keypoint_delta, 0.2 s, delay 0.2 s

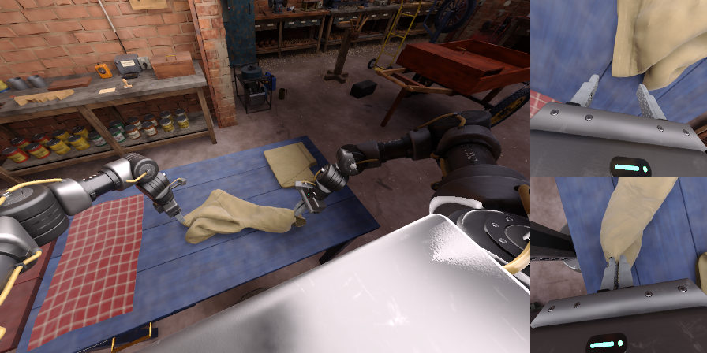R 125 634 331, -46 88 -13, -28 0 96, 4. L -369 679 346, 0 100 -1, 67 -1 -74, 68. Base. Camera 1547, 0 78 63, 100 0 0

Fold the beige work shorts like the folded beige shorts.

R500500500499499504501499496 L513528503496499511503499487 B500500500
